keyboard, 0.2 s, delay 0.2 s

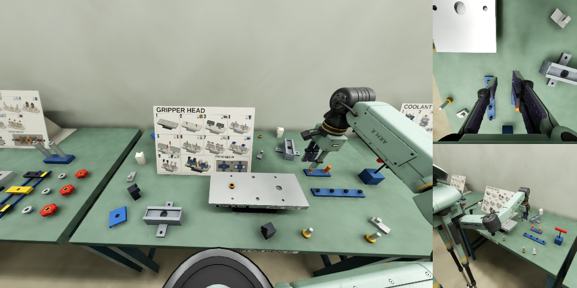R 362 411 371, 0 100 0, 3 0 100, 29. Base. Head 1 41. Camera 537, 0 65 76, 100 0 0

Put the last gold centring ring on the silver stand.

B 8 -30 0.0
